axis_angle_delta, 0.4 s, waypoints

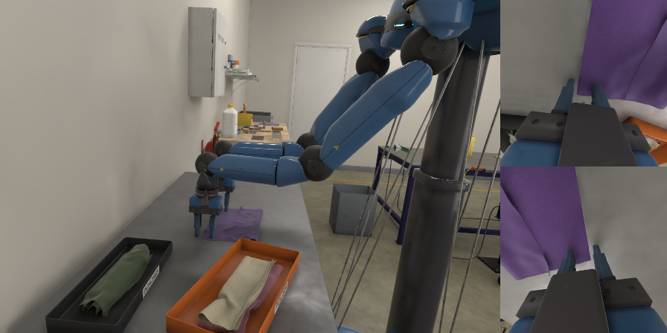R 596 -126 14, 2 0 -100, 100 -5 2, 36. L 607 100 14, 2 0 -100, -100 5 -2, 36. Base. Camera 414 1003 469, 7 -97 -24, -100 -8 5

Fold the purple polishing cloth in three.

right position: -0.3 0.0 -0.3; rotation: -0.60 0.79 -0.15 0.1; gripper: 2.7
left position: -0.3 0.1 -0.4; rotation: -0.64 -0.77 0.05 0.1; gripper: 2.9
base: 0.0 0.0 0.0
